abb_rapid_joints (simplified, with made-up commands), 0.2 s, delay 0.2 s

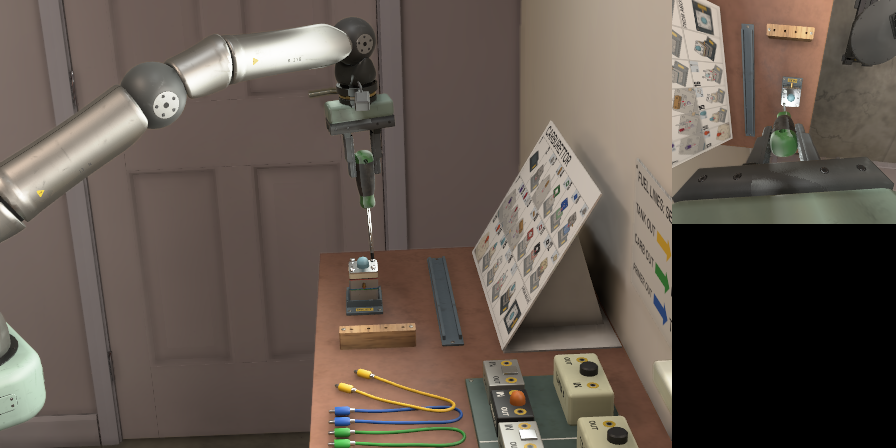R joints 7 57 10 35 -8 85 -66, 750 -46 251, 6 0 -100, -91 42 -5, 32. Torso joints 579. Base. Camera -308 -1557 845, 51 78 -35, 82 -56 -5
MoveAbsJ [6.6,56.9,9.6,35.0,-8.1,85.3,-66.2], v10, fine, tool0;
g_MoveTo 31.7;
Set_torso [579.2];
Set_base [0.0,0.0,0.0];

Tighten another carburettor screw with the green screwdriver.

MoveAbsJ [4.1,56.4,1.7,36.4,-1.3,84.2,-14.9], v200, fine, tool0;
g_MoveTo 26.0;
Set_base [0.1,0.0,0.0];
